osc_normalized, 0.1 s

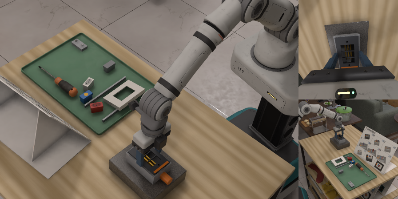R 706 91 102, 3 1 -100, -99 -12 -3, 67. Camera 1292 722 1320, -44 -49 -75, -79 61 6

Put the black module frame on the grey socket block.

[0.002, 0.001, -0.006, -0.019, 0.012, -0.002, -0.03]
